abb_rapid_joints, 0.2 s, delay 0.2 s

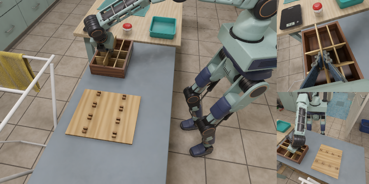R joints 6 75 7 44 -39 76 122, 656 -177 75, -19 -51 -84, -94 34 0, 5. Torso joints 411. Base. Camera 663 674 720, -13 -64 -76, -98 17 2
MoveAbsJ [5.7,74.7,7.4,44.2,-39.5,76.3,121.5], vmax, fine, tool0;
g_MoveTo 5.0;
Set_torso [410.8];
Set_base [0.0,0.0,0.0];

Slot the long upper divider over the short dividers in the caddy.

MoveAbsJ [5.5,76.0,7.2,43.3,-39.4,75.8,121.7], vmax, fine, tool0;
g_MoveTo 0.0;
